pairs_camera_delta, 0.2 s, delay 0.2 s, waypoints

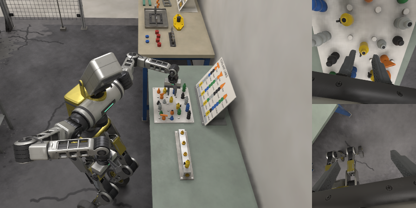R -215 310 1247, -3 72 70, -50 59 -63, 110. L 111 -72 2012, -3 72 70, -99 -10 7, 36. Base. Camera 2193, 3 -72 -70

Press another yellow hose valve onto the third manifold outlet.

R: position x=+0 y=+1 z=+0 | L: position x=+0 y=+1 z=+4 rotation rx=+0.2 ry=+0.0 rz=+0.0 | base forward=+0 left=+0 turn_left=+0.0
